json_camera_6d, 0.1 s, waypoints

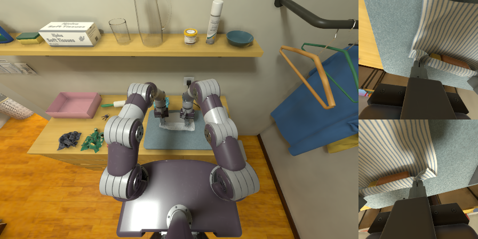R 54 35 875, 0 77 63, 99 9 -11, 2. L -121 27 878, 0 77 63, 100 -5 6, 2. Base. Head 0 57. Camera 1725, 0 -54 -84
{"right": {"position": [0.054, 0.035, 0.875], "rotation": [0.140, -0.626, 0.767, 0.990, 0.092, -0.107], "gripper": 0.002}, "left": {"position": [-0.121, 0.027, 0.878], "rotation": [-0.078, -0.631, 0.772, 0.997, -0.049, 0.060], "gripper": 0.002}, "base": [0.000, 0.000, 0.000], "head": [0.001, 1.000]}

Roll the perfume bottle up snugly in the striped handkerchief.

{"right": {"position": [0.056, 0.035, 0.881], "rotation": [0.142, -0.628, 0.766, 0.990, 0.090, -0.109], "gripper": 0.040}, "left": {"position": [-0.124, 0.028, 0.884], "rotation": [-0.080, -0.633, 0.770, 0.997, -0.048, 0.064], "gripper": 0.040}, "base": [0.000, -0.001, 0.000], "head": [0.003, 0.997]}
